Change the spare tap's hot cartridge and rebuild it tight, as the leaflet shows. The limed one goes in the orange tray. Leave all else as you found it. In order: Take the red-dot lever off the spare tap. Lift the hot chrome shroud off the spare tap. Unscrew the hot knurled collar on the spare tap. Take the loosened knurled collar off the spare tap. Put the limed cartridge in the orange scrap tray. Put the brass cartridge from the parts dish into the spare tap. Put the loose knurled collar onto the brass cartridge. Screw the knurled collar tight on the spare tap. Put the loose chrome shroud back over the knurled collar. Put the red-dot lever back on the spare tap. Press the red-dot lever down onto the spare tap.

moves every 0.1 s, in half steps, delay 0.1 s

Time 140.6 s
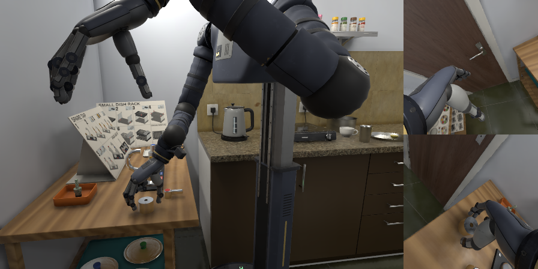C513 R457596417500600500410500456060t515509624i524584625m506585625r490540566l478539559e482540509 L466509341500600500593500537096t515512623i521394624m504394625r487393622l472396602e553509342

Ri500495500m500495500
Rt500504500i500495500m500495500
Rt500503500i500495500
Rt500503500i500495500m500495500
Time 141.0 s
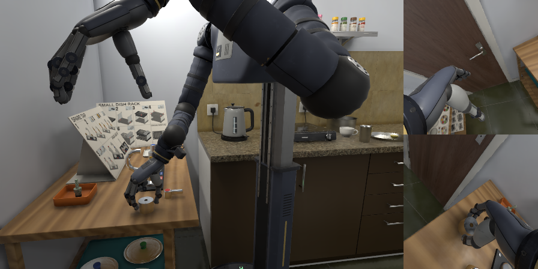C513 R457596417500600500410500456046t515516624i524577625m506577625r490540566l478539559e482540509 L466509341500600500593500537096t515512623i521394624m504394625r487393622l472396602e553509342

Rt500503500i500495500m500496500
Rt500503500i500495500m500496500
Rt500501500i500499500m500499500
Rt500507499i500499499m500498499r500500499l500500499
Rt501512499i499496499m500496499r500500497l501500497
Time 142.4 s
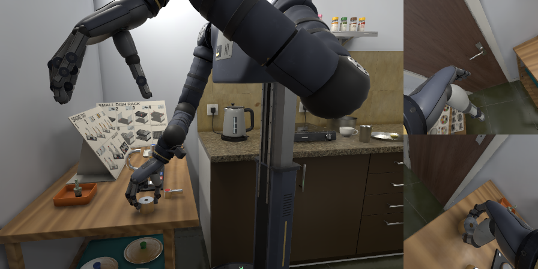C513 R458596417500600500410500455039t516519624i523573625m506574625r490540558l479540553e481540509 L466509341500600500593500537096t515512623i521394624m504394625r487393622l472396602e553509342

R498430501500488500500m500493499r500501499l500501499
R499408503500484500500
R499398507500482500500e460482513
R497400523500478500500t500513498r499501499e454478529
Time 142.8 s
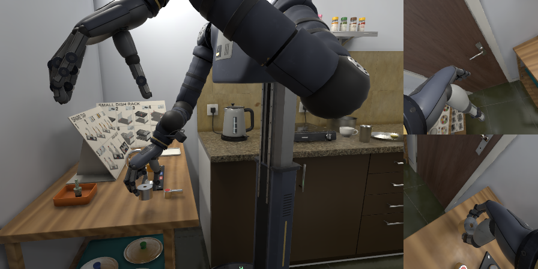C513 R457583417500600500414500448039t516519624i523573625m506574625r490542557l478542551e478538511 L466509341500600500593500537096t515512623i521394624m504394625r487393622l472396602e553509342

R496412550502476499500e455476552
R493434578502476499500
R488460597500478500500
R489482608500480500500
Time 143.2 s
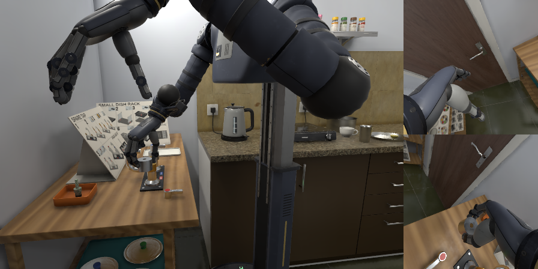C513 R456564426500600500424500435039t515519624i523573625m506574625r490542556l478542551e469533522 L466509341500600500593500537096t515512623i521394624m504394625r487393622l472396602e553509342

R489492610499480498500
R489494608501480497500e493440628
R488494606502480499500e496426624
R490508587500482500500e506434602
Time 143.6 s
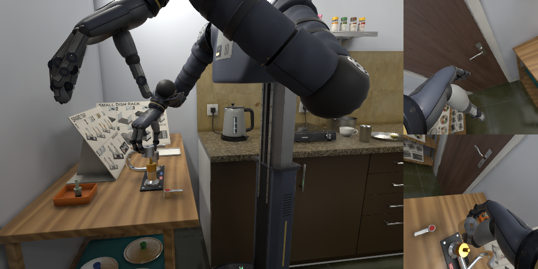C513 R454561449500600500435500424039t515519624i523573625m506574625r490542556l478542551e467524548 L466509341500600500593500537096t515512623i521394624m504394625r487393622l472396602e553509342

R495536557500484500500
R497548528500488500500
R499542507
R500526500
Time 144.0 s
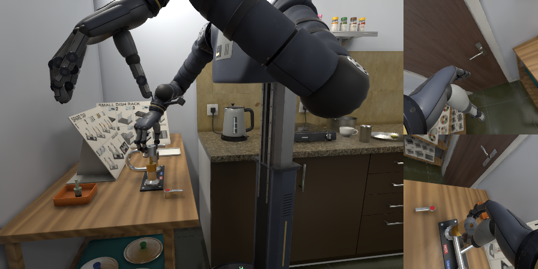C513 R452567462500600500444499417039t515519624i523573625m506574625r490542556l478542551e468515564 L466509341500600500593500537096t515512623i521394624m504394625r487393622l472396602e553509342

hold
hold
hold
R500506500
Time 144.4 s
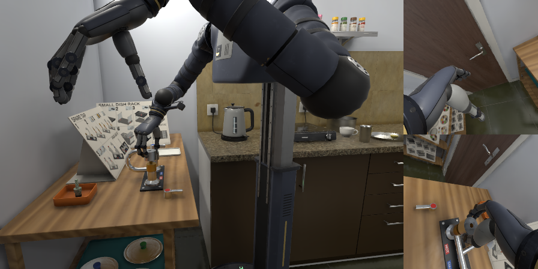C513 R452570462500600500445500417039t515519624i523573625m506574625r490542556l478542551e469515564 L466509341500600500593500537096t515512623i521394624m504394625r487393622l472396602e553509342

R502514499503500501500
R502520499503500503500
R502522499
R500524500
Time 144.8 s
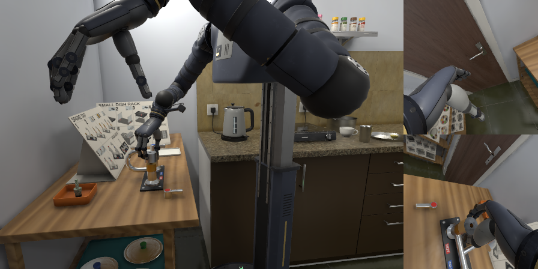C513 R452573462499600501445500417039t515519624i523573625m506574625r490542556l478542551e470517563 L466509341500600500593500537096t515512623i521394624m504394625r487393622l472396602e553509342

R500524500
R500526500
R500526500t502513498
R500524500
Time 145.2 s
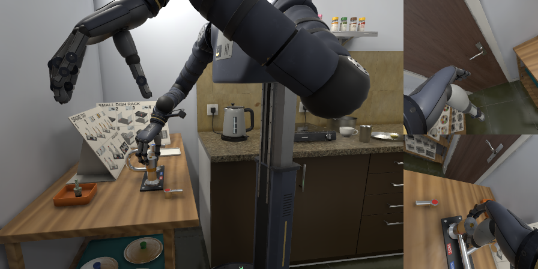C513 R452578462498600501445500417039t515519624i523573625m506574625r490542556l478542551e472518562 L466509341500600500593500537096t515512623i521394624m504394625r487393622l472396602e553509342

R500520500
hold
R500504500
hold
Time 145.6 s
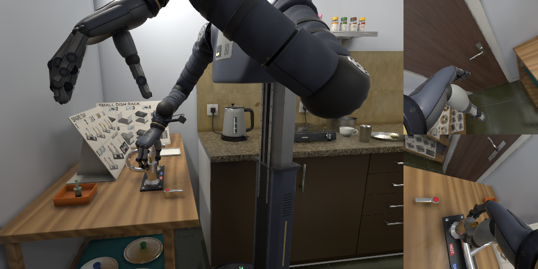C513 R452582462498600501445500417039t516519624i523573625m506573625r490542556l478542551e473520562 L466509341500600500593500537096t515512623i521394624m504394625r487393622l472396602e553509342

hold
Rt500510498i500495499m500495498
Rt500503500i500498500m500498500
Rt500499500i500501500m500501500
Rt500498500i500502500m500502500
Rt500497500i500504500m500504500
Rt500496500i500504500m500504500
Rt500492500i500509500m500509500r500500503l501498502
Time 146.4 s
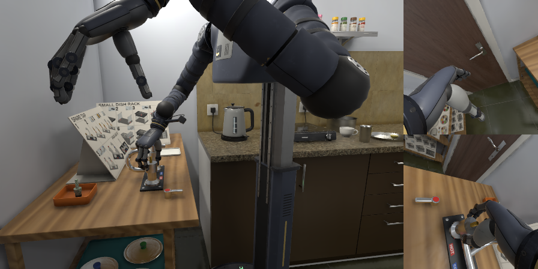C513 R452582462498600501445500417046t516515624i524576625m506577625r490542556l478542551e473520562 L466509341500600500593500537096t515512623i521394624m504394625r487393622l472396602e553509342

Ri500508500r500499504l500499503
Rr500498507l500498506
Rt499499500
Rr500501503l500500503
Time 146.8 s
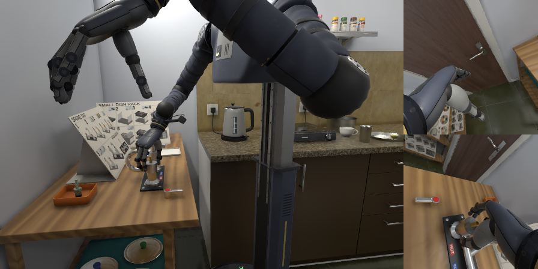C513 R452582462498600501445500417061t516509624i524584625m506584625r490541562l478540556e473520562 L466509341500600500593500537096t515512623i521394624m504394625r487393622l472396602e553509342

Rr500500502l501500502
Rr500500502
hold
Rl500500501
R500498500
R501488502
R501474502500498500500
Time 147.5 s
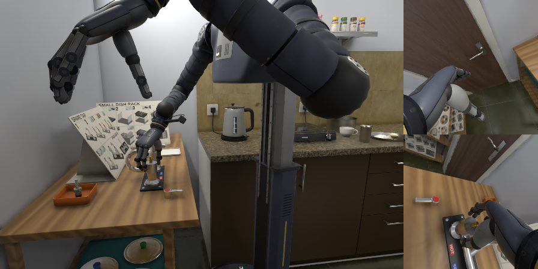C513 R452582462498600501445500417061t515509624i524584625m506585625r490541566l478539560e473520562 L466509341500600500593500537096t515512623i521394624m504394625r487393622l472396602e553509342

R500452500500494500500
R501434497500490500500t500504500i500496500m500496500
R511432484500484500500t500511500i500495500m500490500
R524444465499480498500i500495500m500495500e466492478
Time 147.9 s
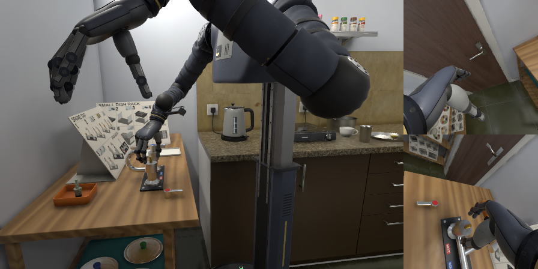C513 R452573462498600501448500415059t515509624i524583625m506584625r490541566l478539560e470516563 L466509341500600500593500537096t515512623i521394624m504394625r487393622l472396602e553509342

R540474443499480498500t500504500i500495500m500495500e473518453
R554504428501482497500t500502500i500495500m500497500e488542433
R559522421501482497500i500499500m500498500e501550423
R557528422500482500500t501507499i500498500m500497499r500500499l501500499e504546426
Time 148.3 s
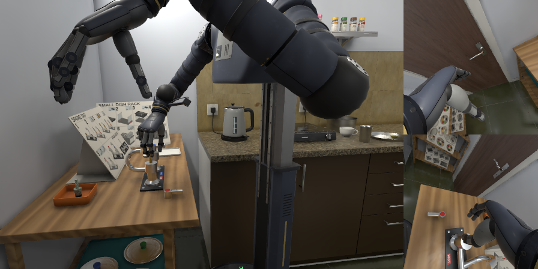C513 R460567452499600501460500408043t515518625i524576625m506576625r490541566l478539560e465520554 L466509341500600500593500537096t515512623i521394624m504394625r487393622l472396602e552509342

R547550438498480501500t500502500m500498500r500499500l501500500
R533572457497480499500t500499500m500499500
R517582479499482498500m500501500
R505578496499486498500m500501500
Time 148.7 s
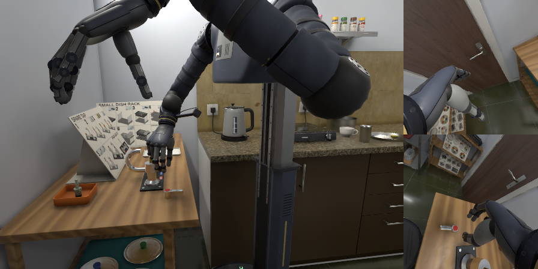C513 R470577438499600500474500403038t515521624i524575625m506573625r490540566l479539559e467527542 L466509341500600500593500537096t515512623i521394624m504394625r487393622l472396602e553509342

R499558503499490498500
R502536504500494500500
R500516500
hold
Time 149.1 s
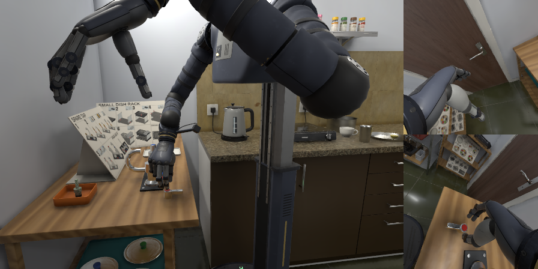C513 R471589437500600501482501402040t515519624i524575625m506574625r490540566l479539560e468529540 L466509341500600500593500537096t515512623i521394624m504394625r487393622l472396602e553509342

hold
hold
R498506501
R500516500
R500526500
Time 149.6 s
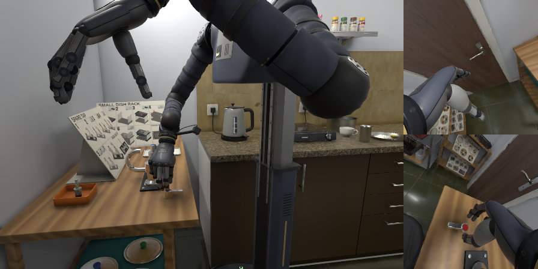C513 R471591437500600501482500402040t515519624i524575625m506574625r490540566l479539560e468529540 L466509341500600500593500537096t515512623i521394624m504394625r487393622l472396602e553509342

R500532500
R500530500
R503522501
R501510502
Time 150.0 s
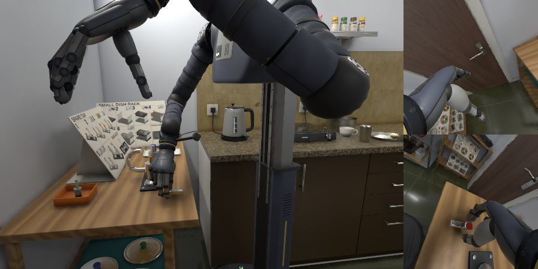C513 R471597437500600501482501402040t515519624i524575625m506574625r490540566l479539560e470530539 L466509341500600500593500537096t515512623i521394624m504394625r487393622l472396602e553509342

hold
hold
R500500500t500505500i500495500m500495500
hold
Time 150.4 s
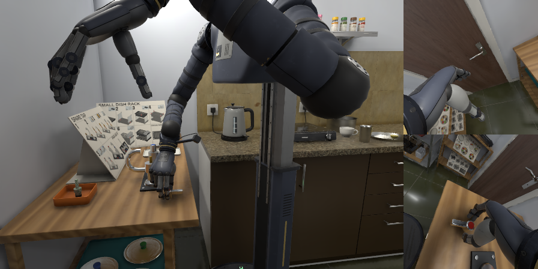C513 R471598437500600500482500402040t515520624i524574625m506574625r490540566l479539560e470531539 L466509341500600500593500537096t515512623i521394624m504394625r487393622l472396602e553509342

Rt500505500i500495500m500495500
Rt500504500i500495500m500495500
Rt500504500i500495500m500495500
Rt500504500i500495500m500495500
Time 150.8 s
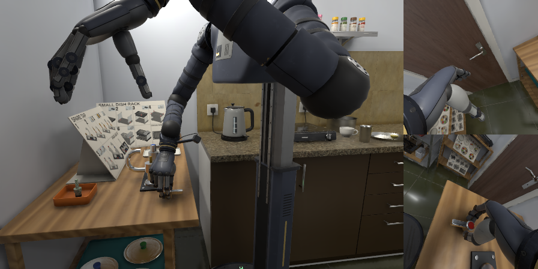C513 R471598437500600501482500402026t515526624i524567625m506567625r490540566l479539560e470531539 L466509341500600500593500537096t515512623i521394624m504394625r487393622l472396602e553509342

Rt500504500i500495500m500495500
Rt500499500i500495500m500495500
Rt500499500i500495500m500500499
Rt500507498i499499499m500498498
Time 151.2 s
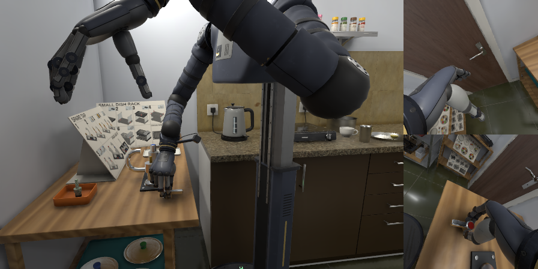C513 R471598437500600500482500402021t515526625i524562626m506562626r490540566l479539560e470531539 L466509341500600500593500537096t515512623i521394624m504394625r487393622l472396602e553509342

Rt501514497i499498499m500497499r500501498l500500498
Rm500495499r500500497
Rt501510498i499496499r500500497l501500497
Rm500494498r500500497
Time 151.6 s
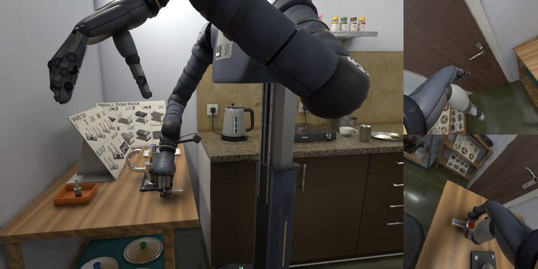C513 R471598437500600500482500402019t515529624i524563626m506563625r490540563l479539558e470531539 L466509341500600500593500537096t515512623i521394624m504394625r487393622l472396602e553509342

Rr500500497l501501498
Rr500500497l500500498
hold
R500494500t500510497i500495498r500501497l500500498
R500484500
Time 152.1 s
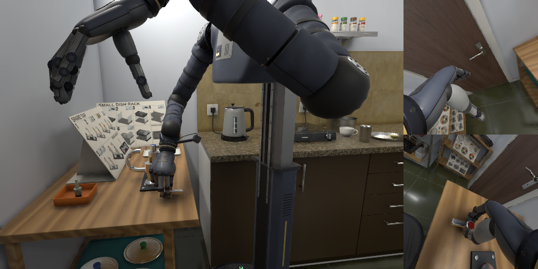C513 R471598437500600500482500402019t516529624i523563626m507563625r490540560l479539555e470531539 L466509341500600500593500537096t515512623i521394624m504394625r487393622l472396602e553509342

R500464500498498501500t500511497r500501498l500501498
R500440500r500501498l500501498
R500420500i499496499m499494497e472478510
R498406501499500498500r500501499l500501499
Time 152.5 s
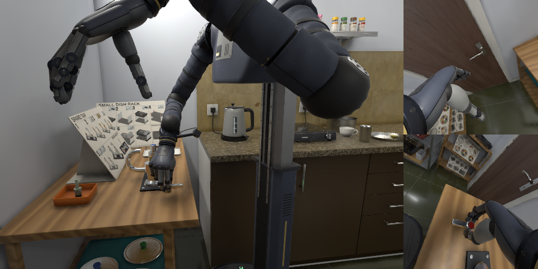C513 R471591437500600500483500401019t515529624i524562625m507563625r490541557l478540552e469529540 L466509341500600500593500537096t515512623i521394624m504394625r487393622l472396602e553509342

R491404510499498498500t501513497i499495499m499493497r499502499
R481408526t501514496i499494498
R467424545498498501500
R456446563
